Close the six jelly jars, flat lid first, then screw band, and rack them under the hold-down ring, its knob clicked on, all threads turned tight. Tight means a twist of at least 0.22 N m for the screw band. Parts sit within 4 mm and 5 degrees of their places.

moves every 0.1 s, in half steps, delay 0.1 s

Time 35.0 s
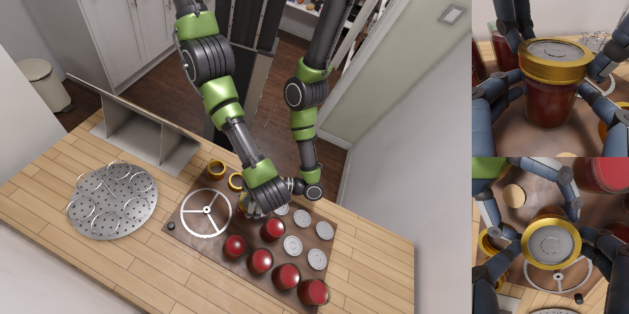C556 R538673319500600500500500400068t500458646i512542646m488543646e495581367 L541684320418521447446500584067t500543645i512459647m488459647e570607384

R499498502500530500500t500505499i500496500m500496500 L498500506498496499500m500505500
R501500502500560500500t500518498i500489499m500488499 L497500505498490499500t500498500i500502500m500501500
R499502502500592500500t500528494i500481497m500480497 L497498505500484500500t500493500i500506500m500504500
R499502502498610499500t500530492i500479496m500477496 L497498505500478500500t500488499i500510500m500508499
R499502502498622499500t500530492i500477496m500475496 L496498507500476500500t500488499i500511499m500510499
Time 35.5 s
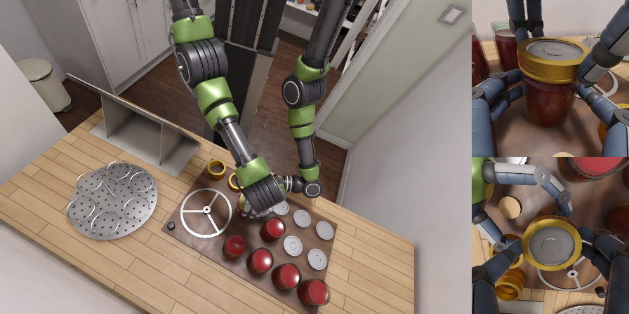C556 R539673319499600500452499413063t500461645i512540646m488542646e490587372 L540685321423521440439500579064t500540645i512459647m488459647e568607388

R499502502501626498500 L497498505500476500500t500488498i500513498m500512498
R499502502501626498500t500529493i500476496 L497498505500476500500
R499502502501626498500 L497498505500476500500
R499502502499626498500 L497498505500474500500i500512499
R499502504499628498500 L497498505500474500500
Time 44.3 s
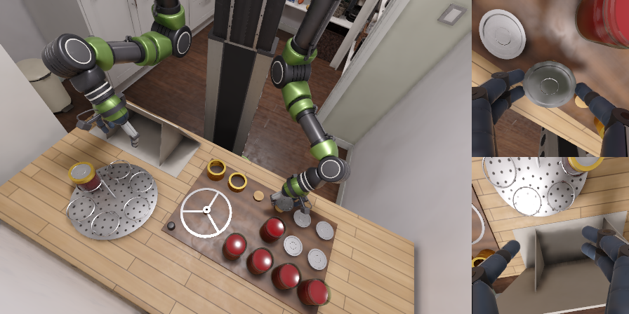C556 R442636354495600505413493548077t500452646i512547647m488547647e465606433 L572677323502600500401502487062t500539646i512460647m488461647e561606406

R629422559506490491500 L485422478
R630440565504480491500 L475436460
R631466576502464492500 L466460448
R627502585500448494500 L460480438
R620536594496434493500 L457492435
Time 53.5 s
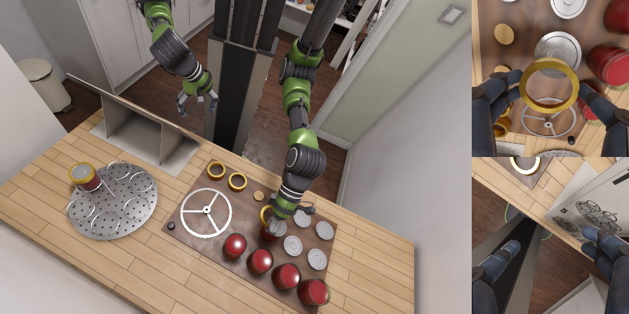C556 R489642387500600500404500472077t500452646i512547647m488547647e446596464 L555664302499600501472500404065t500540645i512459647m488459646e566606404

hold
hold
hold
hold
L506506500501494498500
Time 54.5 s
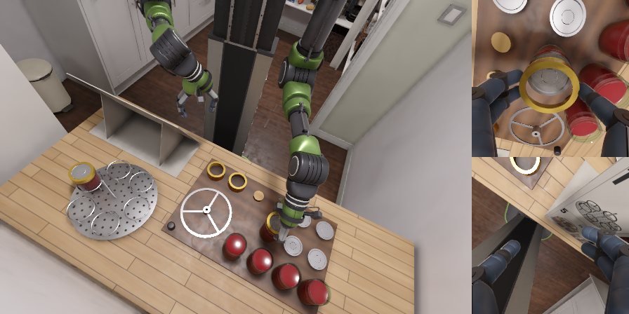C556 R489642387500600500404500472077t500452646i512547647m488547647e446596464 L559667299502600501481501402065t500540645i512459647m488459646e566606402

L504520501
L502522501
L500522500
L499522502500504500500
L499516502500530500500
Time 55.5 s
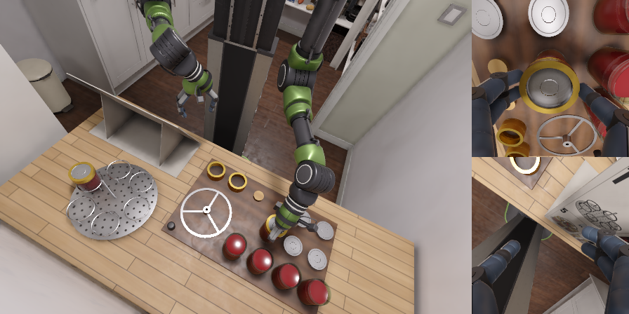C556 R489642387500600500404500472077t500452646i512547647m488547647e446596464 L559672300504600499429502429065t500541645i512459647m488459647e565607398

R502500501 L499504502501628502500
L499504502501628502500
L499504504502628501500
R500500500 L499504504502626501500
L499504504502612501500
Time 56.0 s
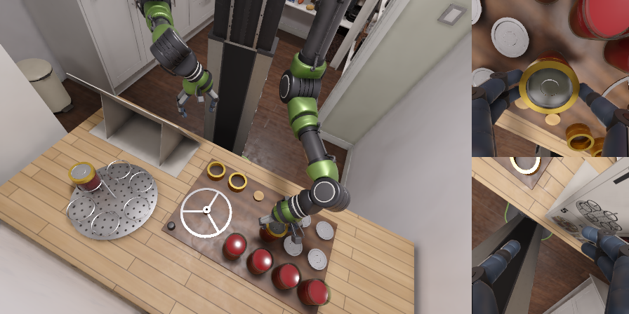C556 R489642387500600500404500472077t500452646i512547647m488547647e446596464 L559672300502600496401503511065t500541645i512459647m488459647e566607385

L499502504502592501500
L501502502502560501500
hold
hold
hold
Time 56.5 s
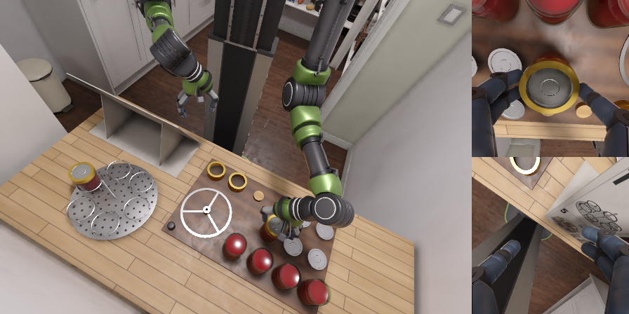C556 R489642387500600500404500472077t500452646i512547647m488547647e446596464 L559672300500600497414502551065t500541645i512459647m488459647e567606378

hold
L496488507500482500500
L488474513500460500500
L475472524500432500500
L459478537500412500500
L448490548500396500500
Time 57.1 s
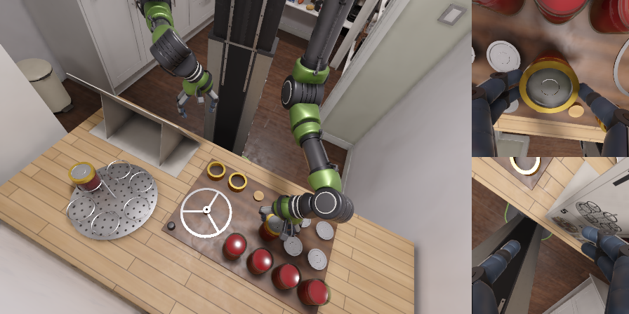C556 R489642387500600500404500472077t500452646i512547647m488547647e446596464 L557670302501600497404502529065t500541645i512459647m488459647e566607386

L443492553499388502500
L443492553498384501500
L443494551498384501500
L446496550498388501500
L448500546498394501500
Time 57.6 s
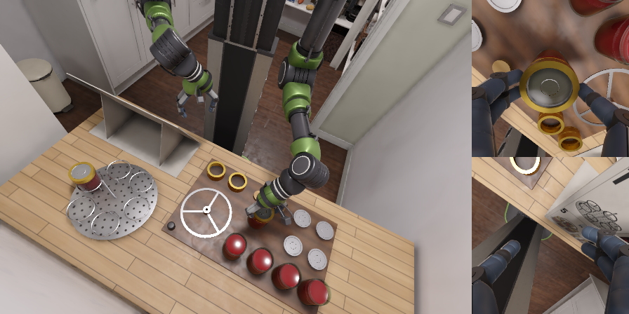C556 R489642387500600500404500472077t500452646i512547647m488547647e446596464 L545669313504600500417503445065t500541645i512459647m488459647e568606408

L457504536498412501500
L468510527498432501500
L479516517498454501500
L487520511498474501500
L494516507500512500500
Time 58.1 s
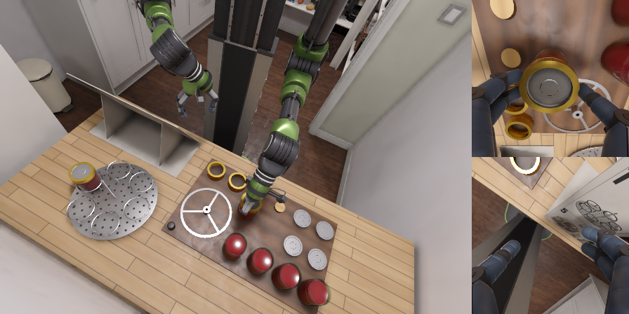C556 R489642387500600500404500472077t500452646i512547647m488547647e446596464 L538671318503600500450502413065t500541645i512459647m488459647e573604414

L497508503500552500500
L499504504500588500500
L499504504500612500500
L499504504500622500500
L497504503502628501500
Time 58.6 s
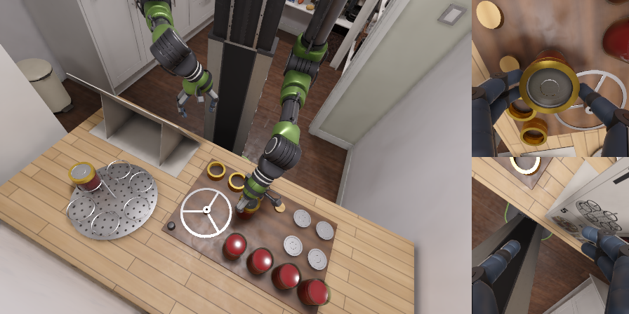C556 R489642387500600500404500472077t500452646i512547647m488547647e446596464 L538672319504600499417502444065t500541645i512459647m488459647e570605412

L499504502501628502500
L499504502501630502500
L499504502501630502500
L499504504502626501500
L499504504502612501500
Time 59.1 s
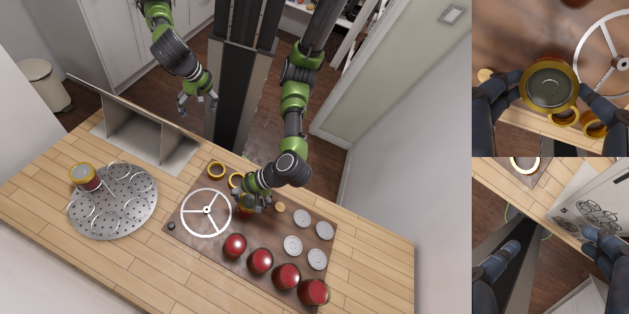C556 R489642387500600500404500472077t500452646i512547647m488547647e446596464 L538673319501600496404502529065t500541645i512459647m488459647e567607399

L499502504502592501500
L499502502502562501500
L499502502
hold
L499502502502504501500
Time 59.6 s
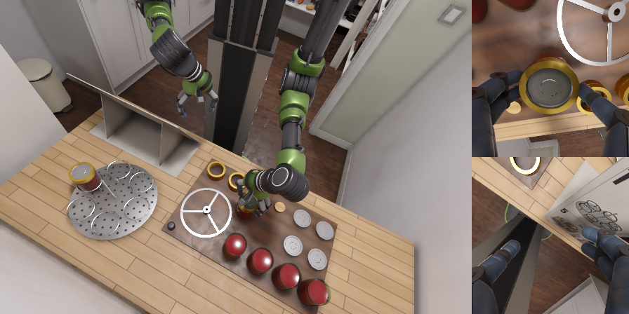C556 R489642387500600500404500472077t500452646i512547647m488547647e446596464 L538673319499600496431502572064t500541645i512459647m488459647e566607393

hold
hold
R517508484502492499500 L499506502t500494500i500505500m500506500
R536518464507484496500 Lt500499500i500500501m500500501
R562530436510472492500 Lt500502500i500499500m500499500
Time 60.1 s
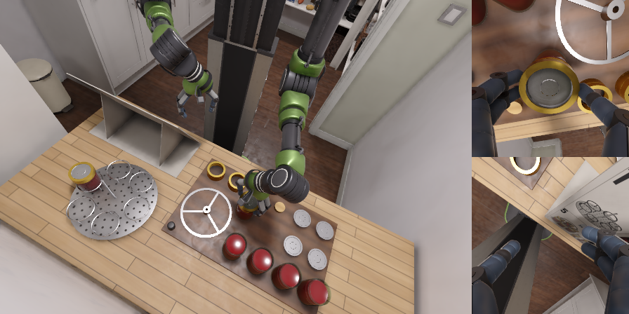C556 R490643386501600500404501470077t500452646i512547647m488547647e447598460 L538673319500600497431502572065t500541645i512459647m488458647e566607392

R580538416513464491500 L501504502499502502500t500503500i500498500m500498500
R592544400515460491500 L505500503490512514500t500504500i500497500m500497500
R596546395517458492500 L511496507478522527500t500508500i500493500m500493500
R596548393514458493500 L516500510464532550500i500495500m500495500
R593548392512460495500 L519508513453538568500
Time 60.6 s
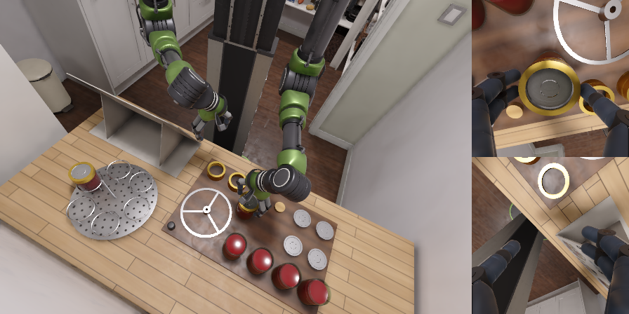C556 R509653365505599512417511445077t500452646i512547647m488547647e457607428 L538673320486598488438501579080t500549645i512452647m488451647e566607398

R589546389509460498500 L518520511446536581500
R586542386504460501500 L514532508446530589500
R583538381497458503500 L509540504450524588500t500500501
R581534381489454503500 L508542502455518585500
R577528382483446502500 L506538502462514575500
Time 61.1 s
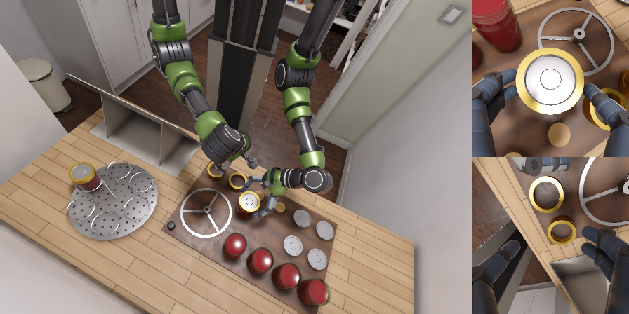C556 R525661344500599516434512426077t500452646i512547647m488547647e474602395 L540678320434568468456499590082t500550645i512451647m488451647e564607397

R569524388480436499500 L504534501469510564500
R556518405479424494500 L501526502474506551500
R541518424482420491500 L499520504482504539500
R524520448488434491500 L498516506486504529500
R513526468491454494500 L497510505491504520500
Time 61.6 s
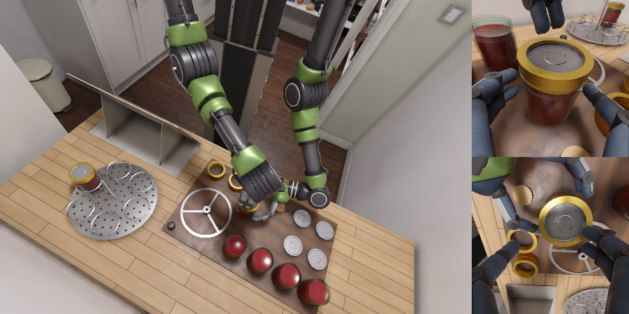C556 R537666322498600503477502403077t500452646i512547647m488547647e490587373 L540684320412529463461500592082t500550646i512451647m488451647e572606378

R506530485495476497500 L497506503495502513500
R502530494
R500520500
hold
R499502504
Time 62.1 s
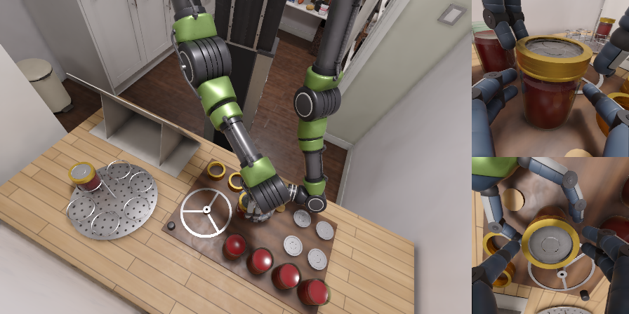C556 R539672319500600500492500400077t500452646i512547647m488547647e494582368 L540685320409520463462500593082t500550646i512451647m488451647e575604372

hold
L499498502
hold
hold
R497498503
R495498505
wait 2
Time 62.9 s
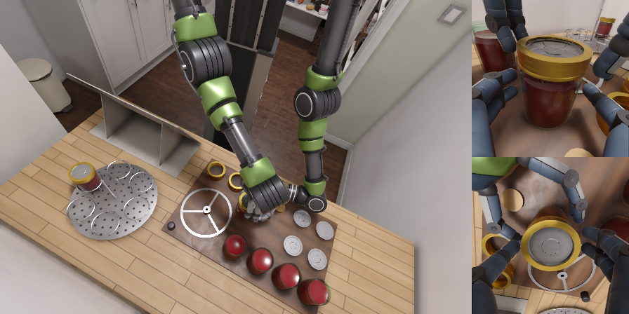C556 R538672319500600500492500400077t500452646i512547647m488547647e494583369 L540685320409520463462500593082t500550646i512451647m488451647e575604372

hold
Rt500504500i500496500m500496500 Lt500497500i500503500m500503500
R498498506t500506500i500494500m500494500 L499498504t500489500i500511500m500511500
Rt500507500i500494500m500494500 L499496504t500489500m500511500
R498498506500498500500t500502500i500497500m500497500 Lt500500499i500500499m500500499
Rt500502500 Lt500498499i500502499m500501499
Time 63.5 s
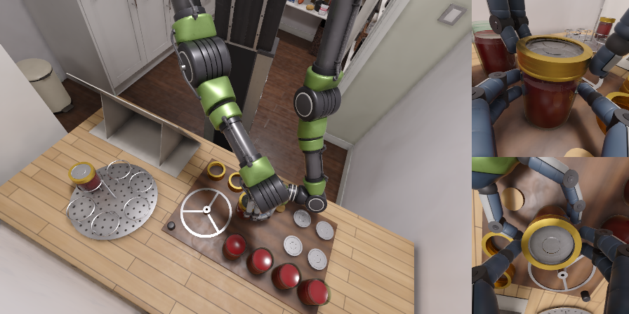C556 R538672319500600500492500400068t500458646i512542647m488543647e493583369 L540685320409521463462500593067t500542646i512458647m488459647e575604372

R497498503500504500500t500513498i500490499m500490499 L499498504500498500500t500493499i500506499m500505499
R497498503500528500500t500524495i500481498m500481498 L498498506501492498500t500487498i500511499m500510499
R497500503500556500500t500529492i500476496m500476496 L498498506501484498500
R497500503500586500500t500528493 L496498507500478500500t500487499i500512499m500511499
R499500502501604498500t500529492i500475495m500475495 L496498507498472499500
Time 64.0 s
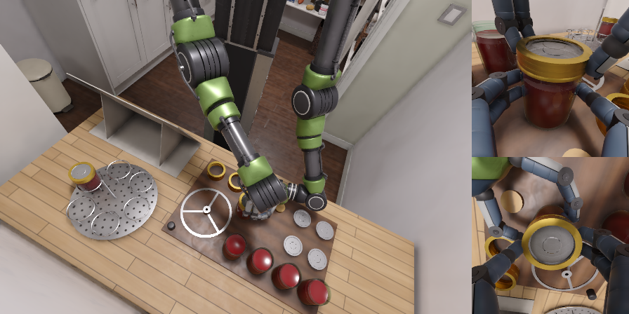C556 R538672320500600500475500403064t500461645i512541647m488541647e490587372 L540685320411521459458500591064t500540645i512459646m488459646e573606378

R498502501501614498500 L496498507498468499500
R499502502501616498500 L498498508500468500500
R499502502501616498500 L498498508500468500500
R499502502501616498500 L497498505500468500500
R500502500499618498500 L497498505498466499500
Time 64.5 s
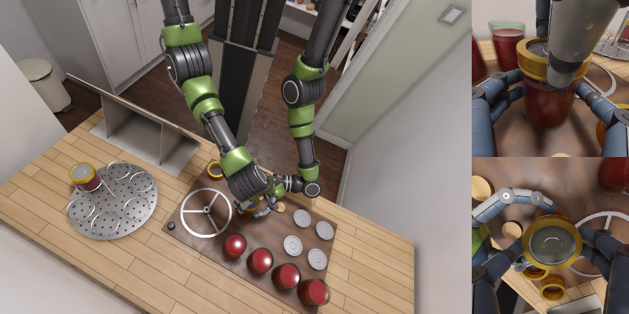C556 R538673319499600500410499457063t500461645i512541646m488541646e481596385 L540685321423521440438500578064t500540645i512459647m488460646e567607390

R500502500499618498500 L497498505498466499500
R499502502499618498500 L497498505498466499500
R498502501499614498500 L495498505500468500500
R499502502498602499500 L495498505500472500500
R499500502498584499500 L495498503500476500500
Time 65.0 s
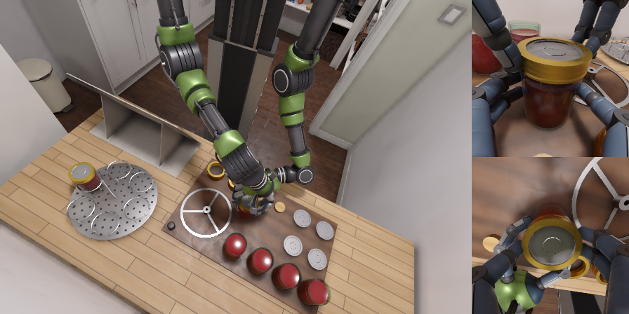C556 R538673319500600501407499536063t500461645i512541646m488541646e476602397 L539685322439521424422500563064t500541645i512459647m488460646e561606402

R502500501498554499500 L498498501498484499500
R499500502499528498500
hold
R499500502
hold
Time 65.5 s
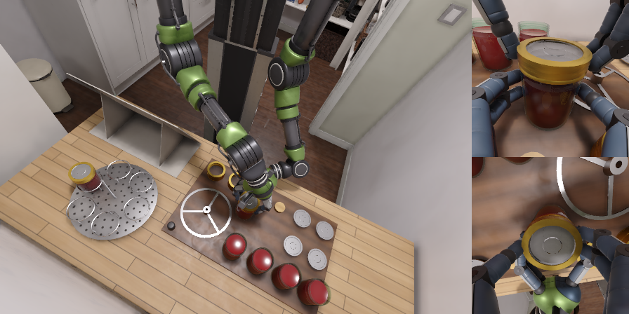C556 R538673319500600501418500557063t500461645i512541646m488541646e475603399 L539685322444521420418500557064t500541645i512459647m488460646e559606405

hold
R499498502t500515498i500487499m500487499 Lt500493500i500506500m500505500
R499496502t500499500i500499500m500499500 Lt500501500i500501500m500501500
Rt500499500i500501500m500501500 Lt500501500i500499500m500499500
R499496504498494499500t500498500i500503500m500503500 L498498501500502500500t500503500i500497500m500497500
R499496504498468499500t500497500i500504500m500504500 L499498502500510500500t500503500i500496500m500496500
R499498504500434500500t500495500i500505500m500505500 L502498501500518500500t500505500i500496500m500495500
R499498502500402500500t500495500i500502500m500502500 L504500499500528500500t500503500m500497500
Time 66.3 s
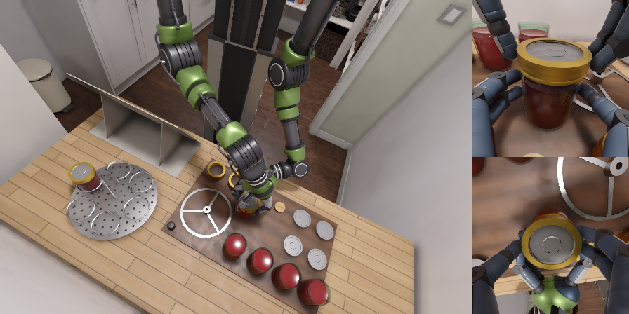C556 R538673319500600500411500545073t500455645i512546647m488546647e475602398 L539684322441521422420500560073t500545645i512455647m488456646e560606403

R500498500500380500500 L505500497500534500500i500499500
R499498502501368498500t500499500 L505500497500538500500
R500498500501362498500 L505498497500540500500
R501498502501362498500 L503498497500540500500
R499496504501362498500 L503498497500540500500
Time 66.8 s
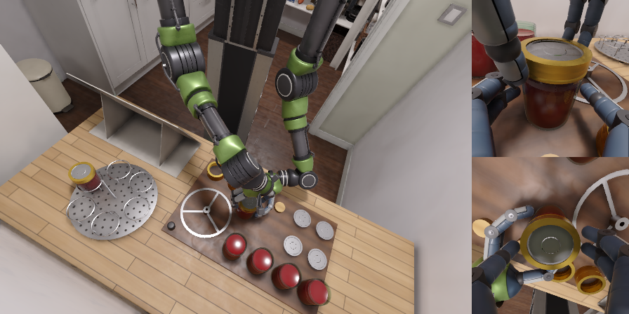C556 R538673319500600499410499457077t500452645i512546646m488547646e481597385 L540685321423521439438500579075t500547645i512454647m488454646e567607390

R499496504502362501500 L503498497500538500500
R497496503502364501500t500500501 L503498497500538500500
R497496503502380501500 L501498498500534500500
R497496505502400501500 L501498498500528500500
R498496506502436501500 L500498500501518498500
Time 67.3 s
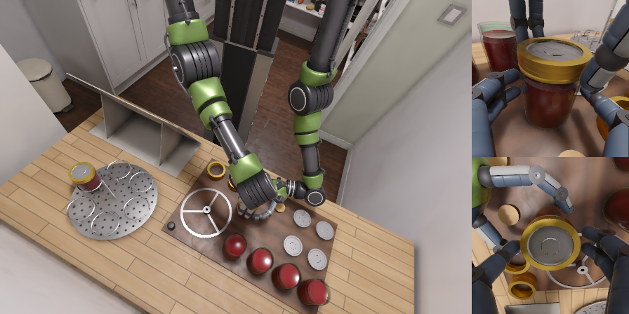C556 R538673319501600500477500403077t500452646i512546646m488547646e491585371 L540685320410520460460500591075t500547645i512454647m488454646e574605374

L499498502501510498500
hold
R497498503499498502500
hold
hold
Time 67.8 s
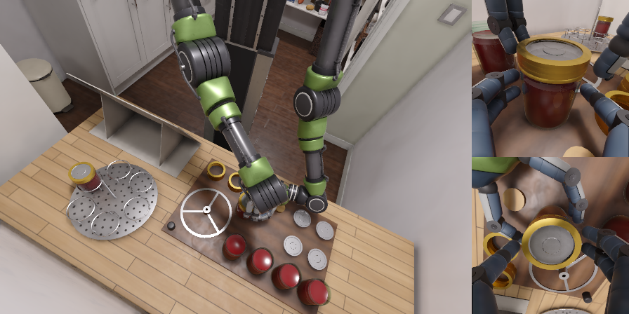C556 R538673320500600500492500400077t500452646i512546646m488547646e494583369 L540685321409521464464500593075t500547645i512454647m488454646e575604372

hold
hold
hold
L497496503
hold
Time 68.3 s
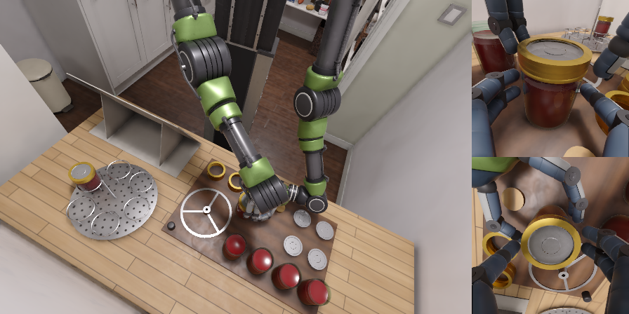C556 R538673319500600500491500400077t500452646i512546646m488547646e494582369 L541685320409521464464500593075t500547645i512454647m488454646e575604372

hold
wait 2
R499498504t500508500i500491500m500491500 L499498504t500495500i500508500m500505500
Rt500502500i500498500m500498500 L499500504i500510500
R498500506t500512499i500491500m500491500 Lt500495500i500505500m500505500
R498500506500504500500t500500499i500495500m500499500 L499500504500498500500t500495500i500499500m500505500
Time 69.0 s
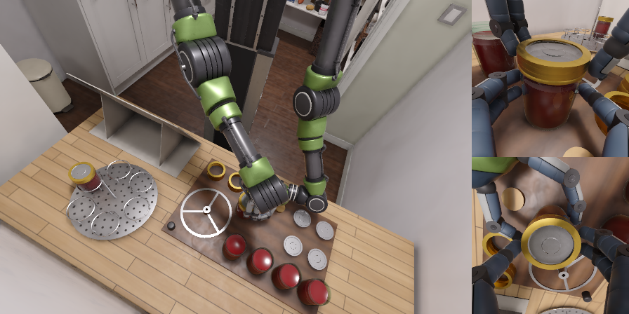C556 R538673320500600500491500400069t500456646i512542647m488543647e494583369 L540684321409521464463500593067t500543645i512459647m488458646e575604372

R498500506500526500500t500499500i500499500 L498500506500492500500t500499500m500501500
R499500504500554500500t500511498i500492499m500491499 L498498506500484500500t500496500i500505500m500503500
R497502503500584500500t500524496i500484498m500482498 L496498507500478500500t500491499i500508499m500507499
R497502503498602499500t500530493i500477496m500476496 L494496507500472500500t500487498i500511499m500510499
R497502503498612499500i500477496m500476496 L494498507500468500500
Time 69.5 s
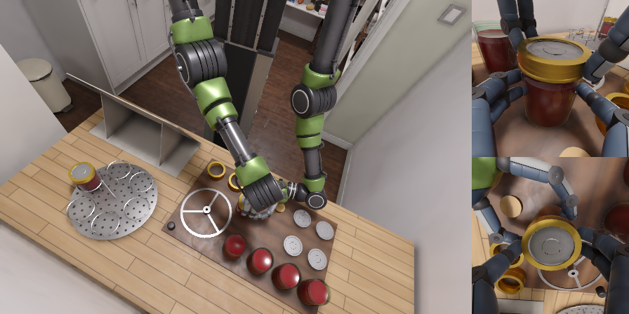C556 R538673320499600500454500411064t500460645i512540646m488542646e488589374 L540685321413521455454500589064t500541645i512459647m488459646e572606380

R499502504501616498500t500529493i500475496m500474496 L496498507500466500500t500487499i500511499m500511499
R499502502501616498500i500475495 L496498507499466502500
R499502502501618498500 L497498505499466502500
R499502502499616498500 L495498505500466500500
R499502504499616498500 L495498505500466500500
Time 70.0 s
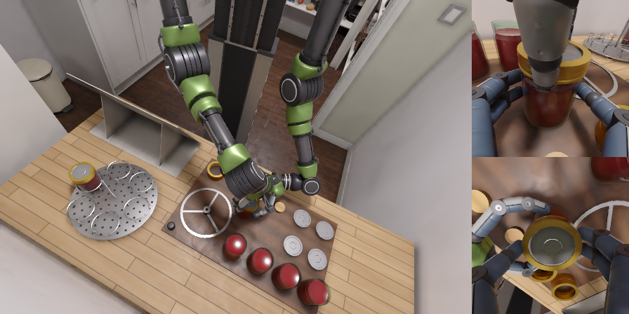C556 R538673319499600500406499465063t500460645i512540646m488542646e480598387 L540685322424521438437499577064t500541645i512460647m488460646e566607392

R499502504499616498500 L494498507498466499500
R499502504499614498500 L495498505498468499500
R501502504499602498500 L495498503500470500500
R501502502498586499500 L496498501500474500500
R503502503498558499500 L496500499
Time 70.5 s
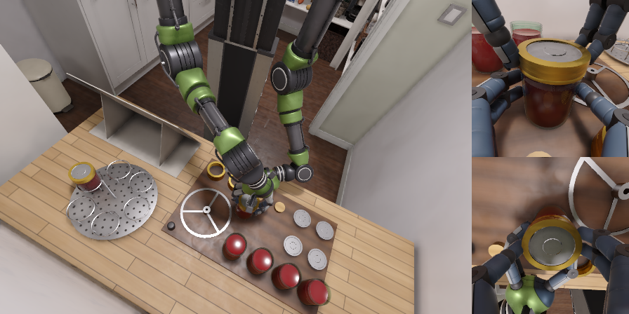C556 R538673319500600501408500540063t500460645i512540646m488542646e476602398 L539684322439521423422500562064t500540645i512459647m488460647e560606403

hold
hold
hold
hold
Lt500491499i500508499m500509499
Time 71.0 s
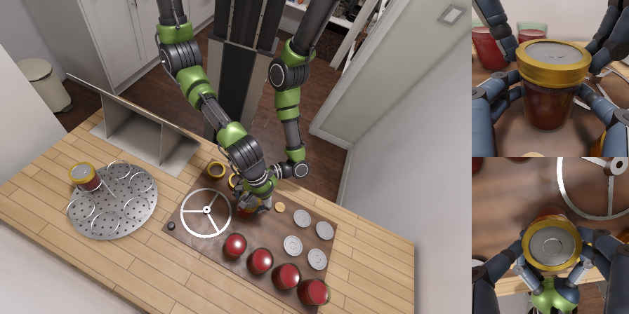C556 R538673319500600500417500556063t500460645i512540646m488542646e475603399 L539684322443521421419500559064t500540645i512459647m488459647e559606404

L499500502500496500500t500497500i500503500m500503500
Lt500501500i500499500m500499500
R499498502 L501498504t500502500i500498500m500498500
R498476501 L512492518500500500500t500503500i500497500m500497500
R494452500 L525484531502504499500t500503500i500497500m500497500
R468430498 L547474541511508497500i500498500m500498500
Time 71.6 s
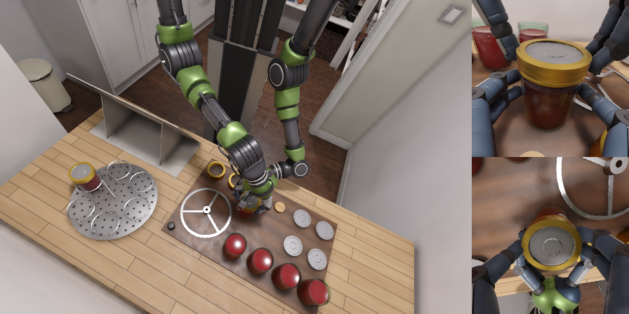C556 R538672320500600500418500557063t500460645i512540646m488541647e475603400 L540684323443521420418500558070t500544645i512456647m488456647e558606405

R435424497 L564470540525510492500t500502500
R395436497 L580480502548508482500
R369452494 L588496457572504471500
R355470493502502501500 L590502418586494463500i500500499
R351482492 L589500404588480455500
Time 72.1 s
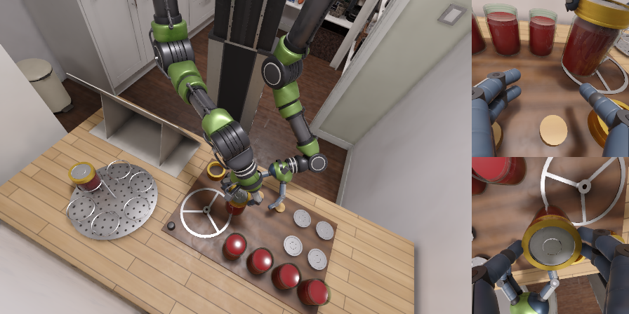C556 R521660319500600500418501557063t500460645i512540646m488541647e467605407 L555682324443549433421491561073t500546645i512455647m488455647e557606404

R351488492 L588486416581458453500
R351490494 L589476438572442453500
R350490496 L592474466567428464500
R348492497 L595480484566420476500
R348494495499502502500 L597494501566418484500
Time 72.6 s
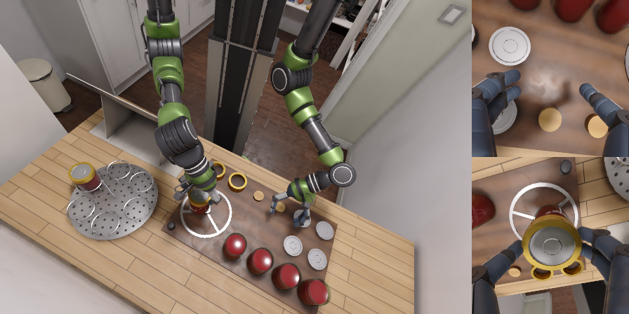C556 R488658317501600500418500558063t500460645i512540646m488541647e461606412 L576680310486593465402492519074t500546645i512455646m488455647e562607399

R349496493 L592504514565422488500
R351498492 L575508520554438490500
R351498492 L554508522544454491500
R351498494 L530504518526474494500
R349498493
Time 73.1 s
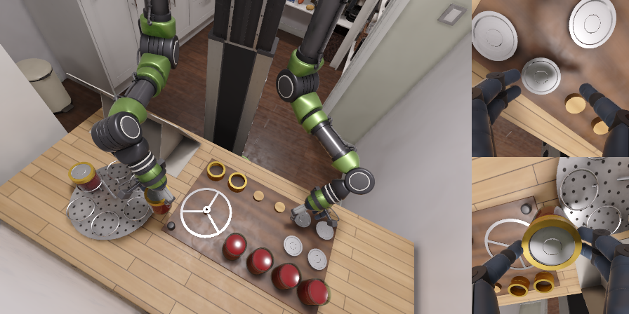C556 R460658315500600500419500558063t500460645i512540646m488541647e457606410 L591681313500600497403500477074t500546645i512455646m488455647e566607392

R348498495499502502500 L502498507
R349498493
R351498494
R351500492
R353502494501502502500
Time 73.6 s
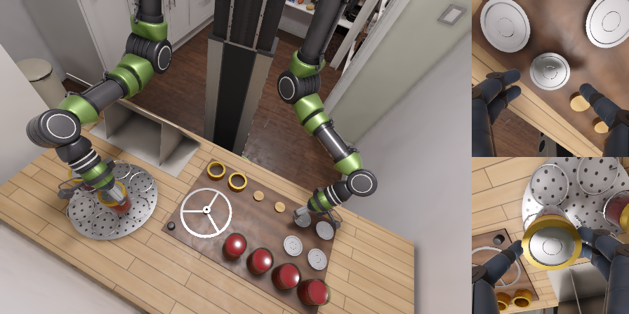C556 R429658314500600500419500559063t500460645i512540646m488541647e449604402 L592681314501600501403501474074t500546645i512455646m488455647e566607391

R361504494
R383506496
R414508498
R451506499
hold
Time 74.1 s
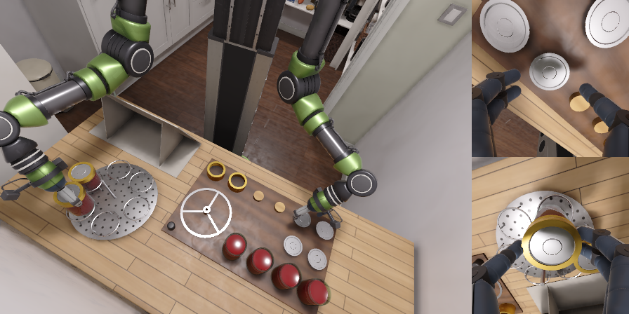C556 R403661312500600501420499560063t500460645i512540646m488541647e439600393 L591681314501600500403501474074t500546645i512455646m488455647e566607391

hold
hold
hold
R501496502
R501496502 L501500502
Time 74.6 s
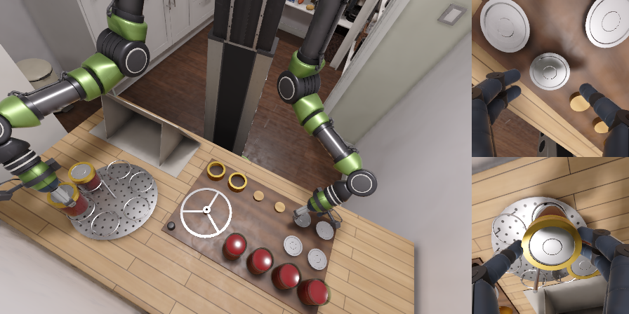C556 R402661312499600501420499560063t500460645i512540646m488541647e439600393 L591681314501600501403501474074t500546645i512455646m488455647e566607392

R503496503
hold
L502500501
hold
hold
hold
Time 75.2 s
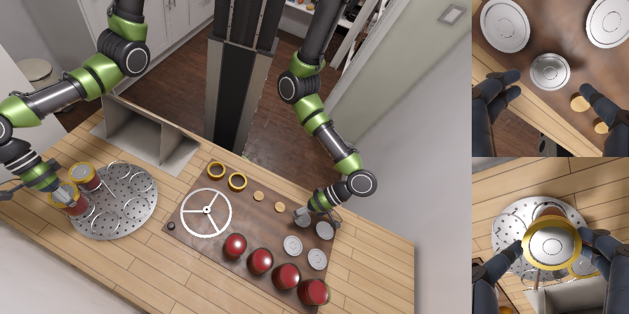C556 R403661312499600501420499560063t500460645i512540646m488541647e439600393 L592681314501600501403501474074t500546645i512455646m488455647e566607391

R502512501 L501514502t500499500i500501500
R502528499 L501530502m500501499
R502542499 L501542502
R502546499 L501546502
R502544501 L501544502
R500538500 L501538502
